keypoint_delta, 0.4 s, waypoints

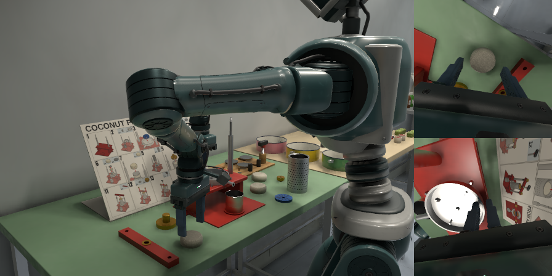R -25 383 1141, 0 100 0, -70 0 71, 14. L -41 431 848, 0 100 0, -50 0 -86, 75. Base. Camera 485, 0 24 97, 100 0 0

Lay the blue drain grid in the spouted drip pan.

R539408481504501498486501489 L500500500 B500500500
